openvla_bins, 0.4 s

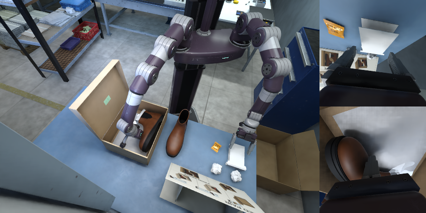R -128 188 966, 20 43 88, -93 -21 31, 0. L 475 255 929, -26 93 26, 93 31 -18, 94. Base. Camera 1727, 4 -59 -80

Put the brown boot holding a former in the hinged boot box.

132 125 122 128 128 128 0 128 128 128 128 128 128 254 128 128 128
